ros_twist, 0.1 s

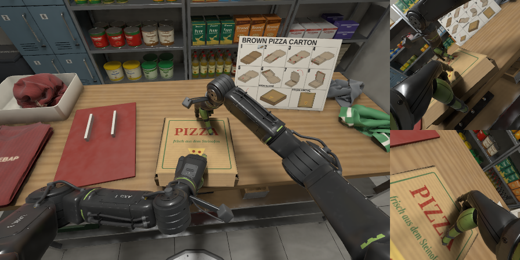R 590 -34 55, -16 -7 -99, 90 41 -17, 74, tips 15 -16 121, 15 104 124, 6 43 74, -10 40 66, -21 39 60. L 366 -14 67, 32 -9 -94, -91 25 -34, 72, tips 15 12 123, 15 -106 124, 6 -44 74, -10 -40 66, -22 -39 59. Base. Head 0 49. Camera 101 0 577, 66 0 -75, 0 -100 0

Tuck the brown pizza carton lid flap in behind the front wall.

right_twist: {linear: {x: 0.005, y: 0.000, z: 0.015}, angular: {x: -0.01, y: 0.10, z: 0.00}}
right_gripper: {position: 0.075}
right_thumb: {thumb_x: 0.000, thumb_y: 0.000, thumb_z: 0.000}
right_index: {index_x: 0.000, index_y: 0.000, index_z: 0.000}
right_middle: {middle_x: 0.000, middle_y: 0.000, middle_z: 0.000}
right_ring: {ring_x: 0.000, ring_y: 0.000, ring_z: 0.000}
right_little: {little_x: 0.000, little_y: 0.000, little_z: 0.000}
left_twist: {linear: {x: 0.040, y: 0.002, z: -0.015}, angular: {x: -0.04, y: -0.17, z: 0.00}}
left_gripper: {position: 0.071}
left_thumb: {thumb_x: 0.000, thumb_y: 0.000, thumb_z: 0.000}
left_index: {index_x: 0.000, index_y: 0.000, index_z: 0.000}
left_middle: {middle_x: 0.000, middle_y: 0.000, middle_z: 0.000}
left_ring: {ring_x: 0.000, ring_y: 0.000, ring_z: 0.000}
left_little: {little_x: 0.000, little_y: 0.000, little_z: 0.000}
cmd_vel: {linear: {x: 0.000, y: 0.000}, angular: {z: 0.00}}
head: {pan: 0.00, tilt: 0.00}
